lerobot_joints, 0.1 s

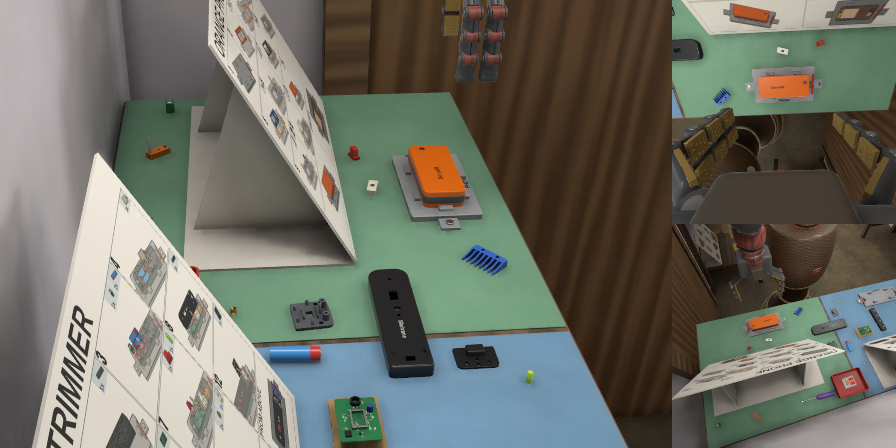R joints 52 5 35 101 1 40 -39, 336 -385 983, 0 0 -100, -23 -97 0, 130. Torso joints 250. Base. Camera 839 571 1418, -29 -80 -53, -94 33 2
{"j1.pos": 51.8, "j2.pos": 4.5, "j3.pos": 34.7, "j4.pos": 100.7, "j5.pos": 0.5, "j6.pos": 40.0, "j7.pos": -39.2, "grip.pos": 99, "t1.pos": 250.0, "forward.pos": 0.0, "left.pos": 0.0, "turn_left.pos": 0.0}

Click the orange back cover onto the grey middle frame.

{"done": true}
